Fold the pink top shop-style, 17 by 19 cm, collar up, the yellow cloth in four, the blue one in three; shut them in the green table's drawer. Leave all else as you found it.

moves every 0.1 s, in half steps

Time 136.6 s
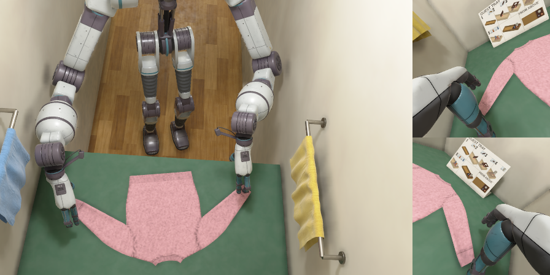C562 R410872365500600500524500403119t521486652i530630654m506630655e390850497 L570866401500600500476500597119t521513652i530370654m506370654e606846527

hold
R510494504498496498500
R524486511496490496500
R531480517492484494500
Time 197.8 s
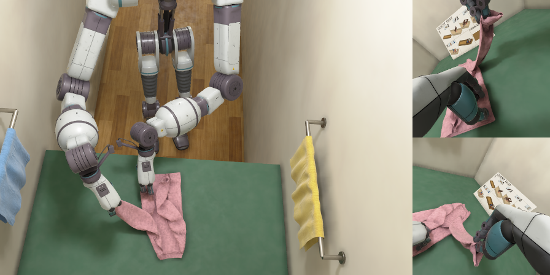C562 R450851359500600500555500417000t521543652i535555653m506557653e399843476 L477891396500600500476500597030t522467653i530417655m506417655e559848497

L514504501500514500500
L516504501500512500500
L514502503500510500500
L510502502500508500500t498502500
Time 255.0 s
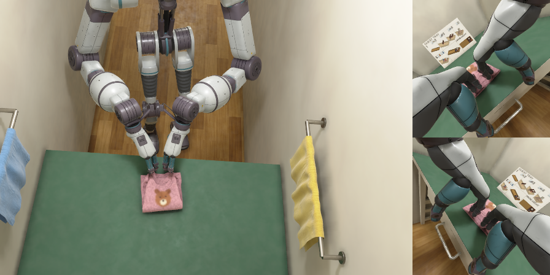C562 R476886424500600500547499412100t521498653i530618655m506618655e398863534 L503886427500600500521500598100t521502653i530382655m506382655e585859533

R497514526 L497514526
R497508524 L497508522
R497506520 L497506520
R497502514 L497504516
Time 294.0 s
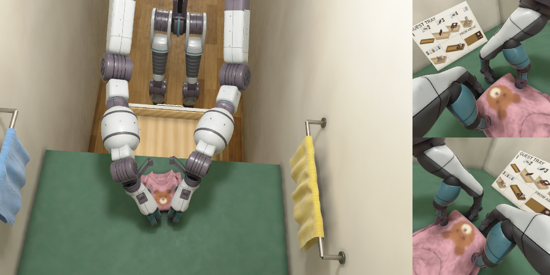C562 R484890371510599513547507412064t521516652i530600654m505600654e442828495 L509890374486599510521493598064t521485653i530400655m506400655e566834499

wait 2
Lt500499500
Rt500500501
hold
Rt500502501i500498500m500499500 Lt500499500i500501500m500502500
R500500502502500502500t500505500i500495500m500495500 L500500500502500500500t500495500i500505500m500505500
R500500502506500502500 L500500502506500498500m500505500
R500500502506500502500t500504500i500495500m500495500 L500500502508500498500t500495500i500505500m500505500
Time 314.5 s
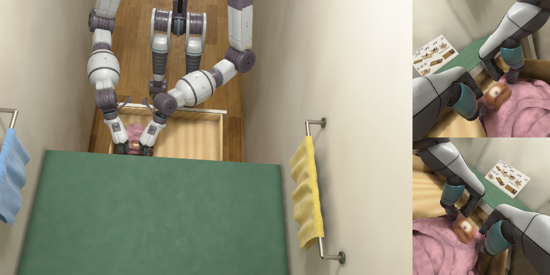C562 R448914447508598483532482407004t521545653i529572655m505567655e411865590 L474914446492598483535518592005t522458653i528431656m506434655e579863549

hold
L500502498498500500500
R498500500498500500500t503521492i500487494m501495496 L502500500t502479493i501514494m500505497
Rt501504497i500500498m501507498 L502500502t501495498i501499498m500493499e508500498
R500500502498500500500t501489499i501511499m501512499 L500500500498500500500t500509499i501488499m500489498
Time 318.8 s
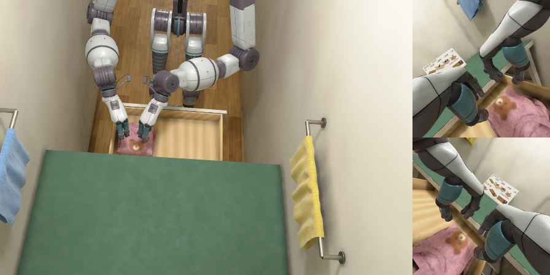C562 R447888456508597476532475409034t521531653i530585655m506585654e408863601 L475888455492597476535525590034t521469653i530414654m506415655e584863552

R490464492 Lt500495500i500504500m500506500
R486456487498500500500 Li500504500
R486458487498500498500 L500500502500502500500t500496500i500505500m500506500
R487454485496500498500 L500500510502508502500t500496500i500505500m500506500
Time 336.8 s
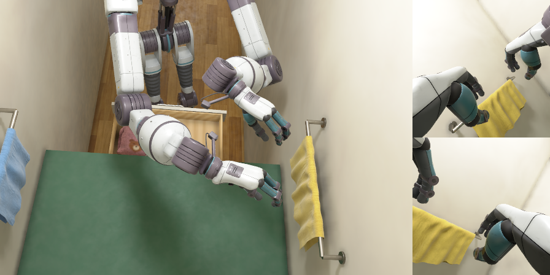C562 R573760341564571471564429471040t521528653i530588655m506588655e467807435 L581760389556571456444571543040t521472653i530412655m506412654e594812493

B505497515
hold
hold
hold
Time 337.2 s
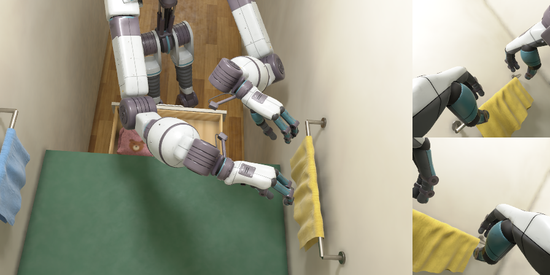C562 R578759342565571472565429473040t521528653i530588655m506588655e470807433 L585759391557571458443571542040t521472653i530412655m506412654e596812494

hold
hold
hold
hold
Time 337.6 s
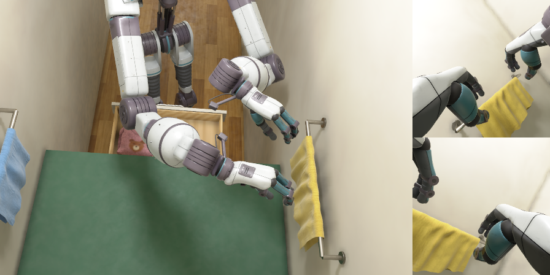C562 R578760342565571472565429472040t521528653i530588655m506588655e470807433 L585760391557571458443571542040t521472653i530412655m506412654e596812494

hold
hold
R518484495500498504500 L512486500502496504500t500501500
R539476488502494508500t500498500i500502500m500502500 L526478497504492508500t500502500i500498500m500498500
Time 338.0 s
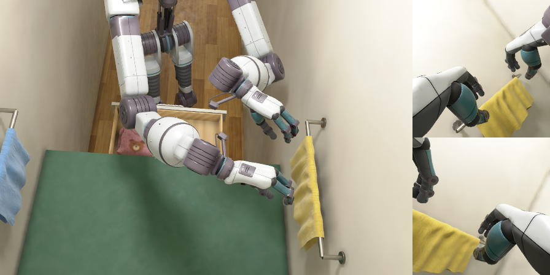C562 R578759342565571472565429473040t521528653i530588655m506588654e471806432 L585759391557571458443571542040t521472653i530412655m506412654e596811493

R551474484504492510500e525424473 L534478495506488510500
R553492480505490514500e517420471 L538488494508486510500
R551492478505490514500e531414475 L538488492508484512500
R551490478505490516500 L538490490507484514500
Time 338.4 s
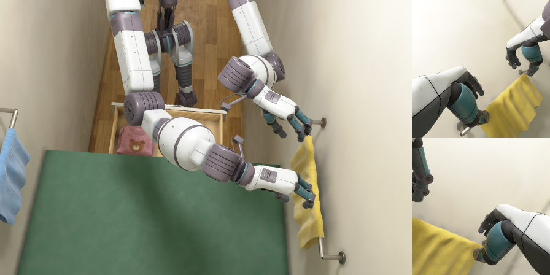C562 R590755338559578480574437476044t521526653i530590655m506590655e478788426 L594755390554578468432563538044t521474653i530410655m506410654e594805489

R551488482505490516500 L538490490507484514500
R549496488505490516500 L538498490509484514500
R538512490502494510500 L532508489506490508500
R530516491500498504500 L526518491502496504500
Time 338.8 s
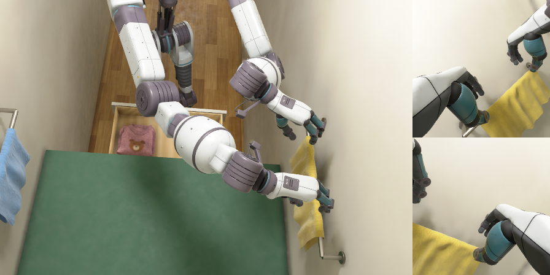C562 R600754335552584486582446479044t521526653i530590655m506590655e488770426 L601754388549584478423553534044t521474653i530410655m506410654e592800485

R522532493 L520532491
R516530495 L514532491
R508520496 L508520494
hold
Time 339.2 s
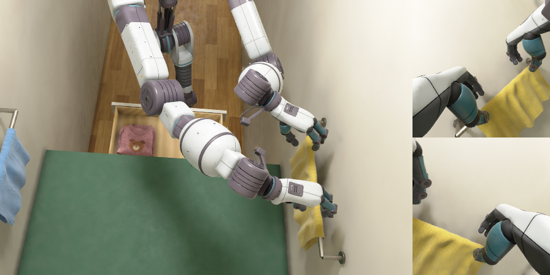C562 R604761334552585487582447479044t521526653i530590655m506590655e492770427 L605761387548585479422553534044t521474653i530410655m506410654e593803487

L500498502
R498500502
hold
hold
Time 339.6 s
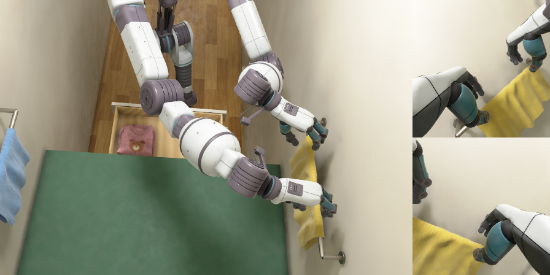C562 R603760334552585486582447479044t521526653i530590655m506590655e491771427 L605761387548585479422553534044t521474653i530410655m506410654e593803487

R500502498 L500502498
R500504498 L500504498
hold
hold
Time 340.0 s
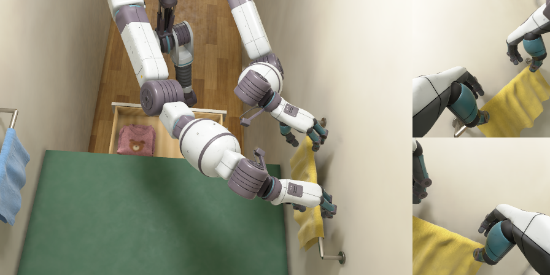C562 R604761334552585487582447479044t521526653i530590655m506590655e491771427 L605761386548585479422553534044t521474653i530410655m506410654e593804487

hold
hold
R506512498 L506510498e508502504
R512522496 L512520494e510506508
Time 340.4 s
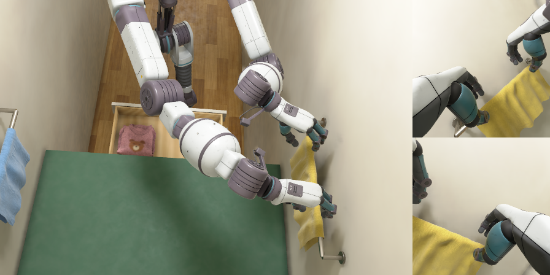C562 R604761334552584486582446479044t521526653i530590655m506590655e492771427 L605761387548585478422553533044t521474653i530410655m506410654e593804487

R516526497 L516526495e508512508
R516520497 L514522495
R514522497 L512520494
R514520497 L512520494
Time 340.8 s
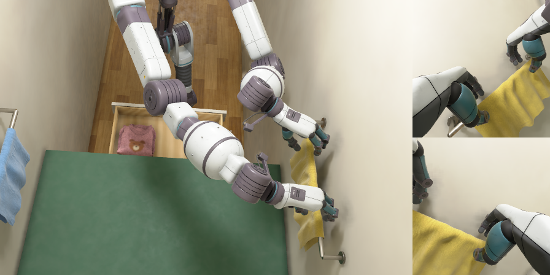C562 R607767333552585487582447479044t521526653i530590655m506590655e494771428 L608767385548585479422553534044t521474653i530410655m506410654e594806489

R514520499 L512522494
R514522499 L512522496
R508516498 L510514498
hold
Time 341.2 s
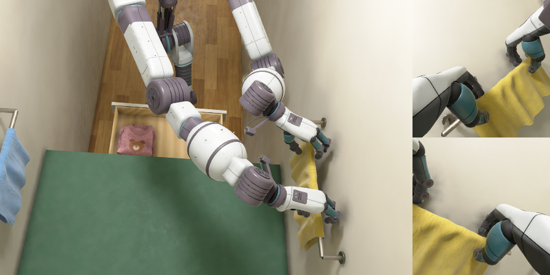C562 R610771333552585487582447479044t521526653i530590655m506590655e497771429 L611771384548585479422553534044t521474653i530410655m506410654e595809491

hold
hold
hold
hold
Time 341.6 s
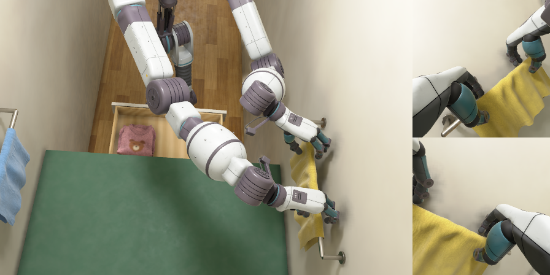C562 R610771333552584486582446479044t521526653i530590655m506590655e496771429 L611771384548585479422553533044t521474653i530410655m506410654e595809491

Rt501504500i500496500m500496500 Lt500495500i500504500m500503500
Rt501506500i500495500m500495500 L500500498t500494500i500505500m500505500
Ri500495500m500495500 Lt500494500i500505500m500505500
Rt500505500i500495500m500495500 Lt500495500i500505500m500505500
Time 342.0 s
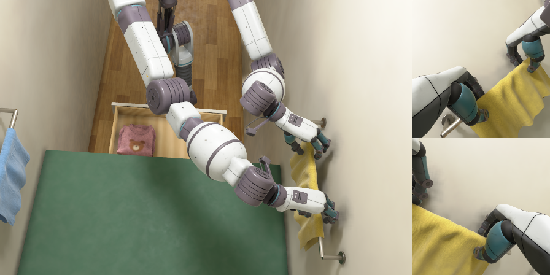C562 R610771333552585487582447479034t522531653i530586655m506586655e496771429 L611771384548585479422553533034t521469653i530414655m506414654e595809491

Rt500504500i500495500m500495500 Lt500496500i500505500m500505500
Rt500504500i500495500m500495500 Lt500496500i500506500m500505500
Rt500504500i500495500m500495500 Lt500496500i500507500m500505500
Rt500504500i500495500m500495500 Lt500495500i500504499m500505500
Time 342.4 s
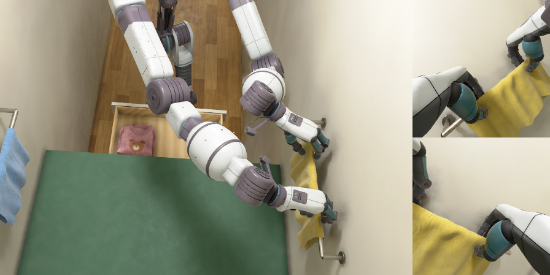C562 R610771333552585486582447479024t522536653i530580655m506580655e496771429 L611771384548585478422553533025t522464653i530417656m506420654e595808491

Rt500504500i500495500m500494500 Lt500495500i500502499m500505500
Rt500505500i500494500m500494500 L498502500t500495500m500505500
Rt500505500i500494500m500498499 Lt500495500m500505500
Rt500505500i500494500 Lt500495500m500505500
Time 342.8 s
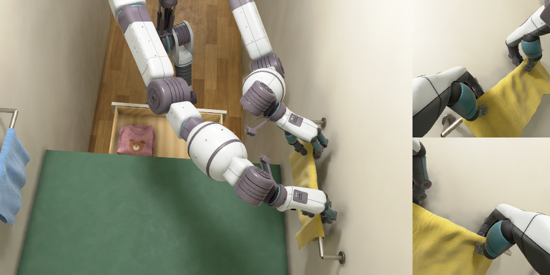C562 R610771333552584486582446479015t522540654i530573655m506579656e497771429 L611771384548585479422553533017t522458654i530417655m506425655e595809491

Rt500506499i500493499 Lt500495500m500506500
R498500498t500507499i500492499 Lt500495500m500504499
Rt500504499i500495499m500497499 Lt499494499m500502498
Rt501509497i500492497m500495498 Lt500497499m500505498
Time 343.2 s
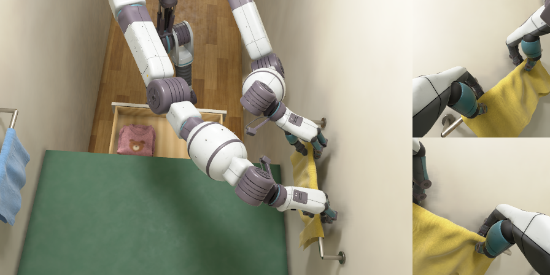C562 R610771333552585487582447479014t521541654i530573656m506579655e497771429 L611771384548585479422553533014t522456654i530417655m505425656e595809491

Rt501514496i499488496m500493498 Lt500493498i500506499m501507498
Rt501515496 Lt500489496i500509498m501508497
Ri499488496m500493498 Lt501486495i500510497m501509496
hold
